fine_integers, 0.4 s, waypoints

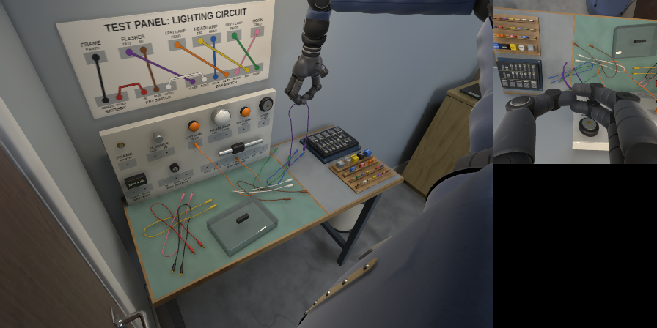R 697 -491 388, 1 1 -100, 15 99 1, 0, tips 0 -9 157, 15 5 159, -15 3 159. Base. Camera 110 247 912, 57 -47 -68, -62 -79 3
69736,-49087,38837,2406,31226,100,0,0,-871,15694,1517,466,15919,-1517,325,15853,0,0,0

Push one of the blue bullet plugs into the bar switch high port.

69733,-49077,38849,2406,31226,99,0,0,-599,15527,1517,260,15794,-1517,196,15774,3,5,4
